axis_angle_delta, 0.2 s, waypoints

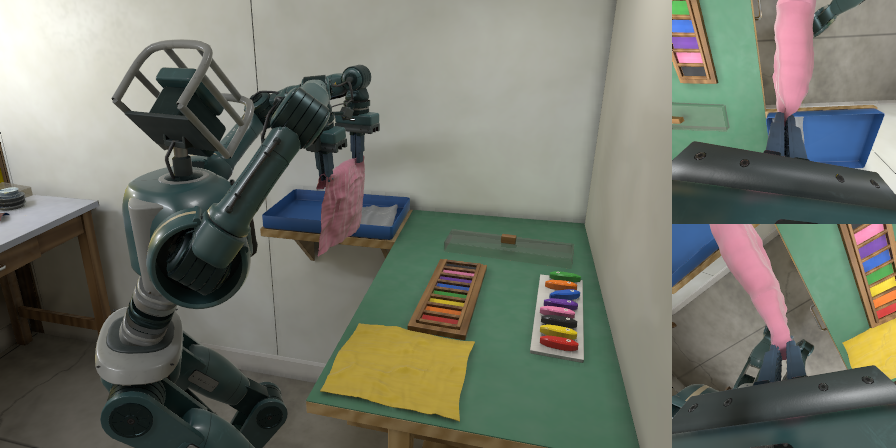R 353 110 283, 10 10 -99, 66 -75 -1, 8. L 469 251 282, 0 0 -100, -69 72 0, 3. Base. Camera 96 -1163 658, 20 91 -36, 97 -22 -3

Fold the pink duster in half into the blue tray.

right position: -0.2 0.5 0.1; rotation: 0.56 0.57 -0.60 0.6; gripper: 0.5
left position: -0.2 0.4 0.0; rotation: 0.49 0.74 -0.46 0.5; gripper: 0.5
base: 0.0 0.0 0.0
